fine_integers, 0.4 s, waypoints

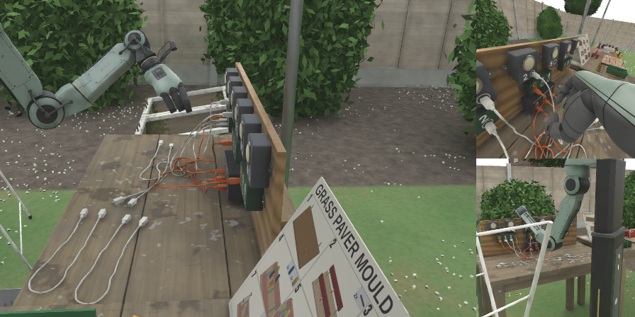R 619 -235 216, 41 -17 -89, -28 -96 5, 14, tips 22 33 129, 23 80 131, 8 52 89, -13 49 80. Base. Camera -85 -1376 613, 58 72 -38, 79 -62 3
61907,-23533,21601,29221,-3984,6739,1442,2226,3253,12869,2306,8001,13076,821,5208,8929,-1345,4869,7966,0,0,0

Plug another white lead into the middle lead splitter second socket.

62964,-10236,14973,30791,3192,5355,1463,2219,3247,12870,2316,8025,13088,821,5225,8916,-1344,4872,7922,-7,-1,0
